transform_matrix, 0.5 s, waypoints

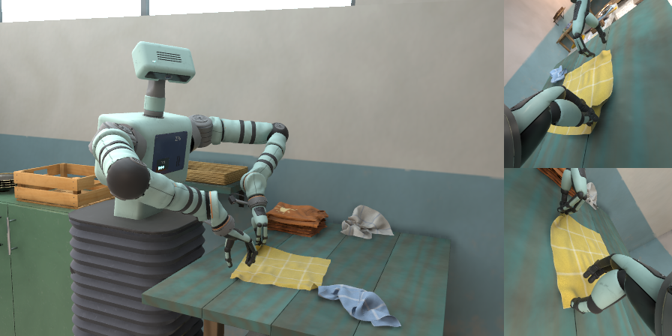R 401 -108 843, 1 1 -100, 69 72 1, 40, tips 13 13 104, 18 65 105, 4 66 105. L 376 99 837, 0 -1 -100, -69 72 0, 0, tips 11 -44 103, 18 -38 103, 3 -42 107. Base. Camera 919 -1264 1324, -38 91 -16, 92 39 3
right matrix: -0.722 0.692 0.008 0.401 0.692 0.722 0.007 -0.108 0.000 0.011 -1.000 0.843; gripper: 0.040; thumb: 0.013 0.013 0.104; index: 0.018 0.065 0.105; middle: 0.004 0.066 0.105
left matrix: -0.722 -0.691 0.001 0.376 -0.691 0.722 -0.006 0.099 0.003 -0.005 -1.000 0.837; gripper: 0.000; thumb: 0.011 -0.044 0.103; index: 0.018 -0.038 0.103; middle: 0.003 -0.042 0.107
base: 0.000 0.000 0.000

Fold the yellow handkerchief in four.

right matrix: -0.728 0.686 0.013 0.399 0.686 0.728 0.014 -0.109 0.000 0.019 -1.000 0.842; middle: 0.004 0.065 0.106
left thumb: 0.018 -0.075 0.081; index: 0.015 -0.018 0.091; middle: 0.005 -0.026 0.097
